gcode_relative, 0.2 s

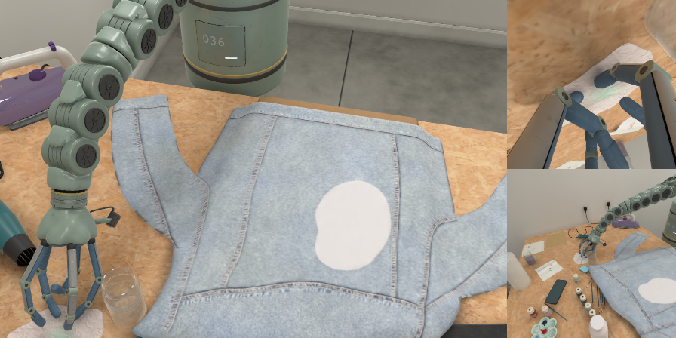R 849 -94 764, 62 4 -78, 78 6 62, 65, tips 0 37 123, 14 -5 191, 23 32 191, -23 32 191, -14 -5 191. Camera 1197 328 1603, -67 -15 -73, -22 97 0

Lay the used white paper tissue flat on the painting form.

G91 G1 X0.0 Y0.0 Z0.0 A0.0 B0.0 C0.0 S64.6
M100 (index) -8.0 2.5 -2.9
M100 (little) 7.0 2.5 -2.5
